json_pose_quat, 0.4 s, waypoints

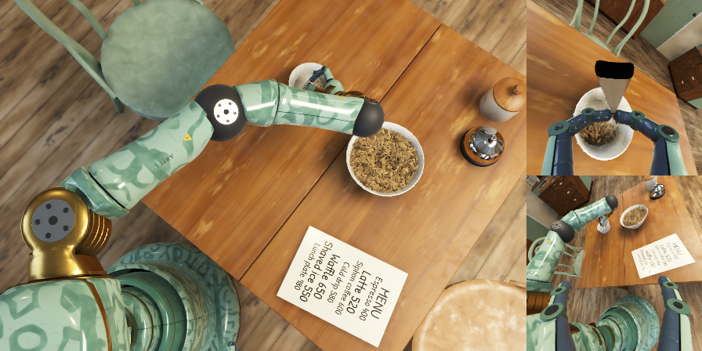R 322 -42 326, 24 72 -65, 69 -60 -41, 83, tips 0 -50 96, 0 49 97. L 464 438 76, -40 73 -56, 54 68 50, 1, tips 0 5 84, 0 -7 85. Camera 335 49 896, 2 24 -97, 99 -11 -1
{"right": {"position": [0.322, -0.042, 0.326], "rotation": [0.332, -0.856, -0.301, -0.259], "gripper": 0.083, "thumb": [0.000, -0.050, 0.096], "index": [0.000, 0.049, 0.097]}, "left": {"position": [0.464, 0.438, 0.076], "rotation": [0.310, -0.185, -0.863, -0.354], "gripper": 0.001, "thumb": [0.000, 0.005, 0.084], "index": [0.000, -0.007, 0.085]}}

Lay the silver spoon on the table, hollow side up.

{"right": {"position": [0.323, -0.042, 0.326], "rotation": [0.331, -0.855, -0.301, -0.261]}, "left": {"position": [0.453, 0.445, 0.078], "rotation": [0.148, -0.159, -0.933, -0.286], "gripper": 0.000, "thumb": [0.000, 0.000, 0.081], "index": [0.000, -0.001, 0.081]}}
